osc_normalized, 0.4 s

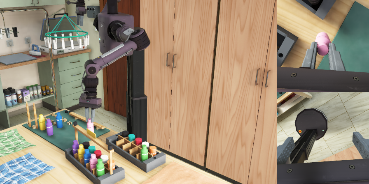R 223 -282 566, 12 6 -99, 2 -100 -6, 110. L 355 516 156, 11 13 -99, 74 -67 0, 21. Base. Camera 636 1920 827, -35 -87 -34, -93 37 0

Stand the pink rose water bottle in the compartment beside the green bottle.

[0.002, -0.001, -0.001, 0.000, 0.000, 0.000, -1.00, -0.334, 0.448, 0.070, 0.000, 0.000, 0.000, 0.68, 0.000, 0.000, 0.000]
